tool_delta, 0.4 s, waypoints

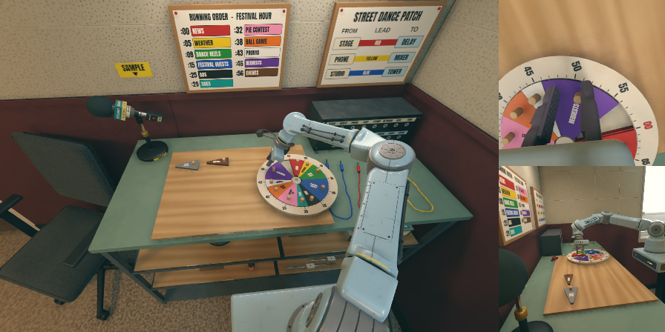R 85 607 657, -42 90 4, 9 0 100, 28. Camera 702, 0 71 71, 100 0 0

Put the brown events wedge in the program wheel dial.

R550511513475501554500
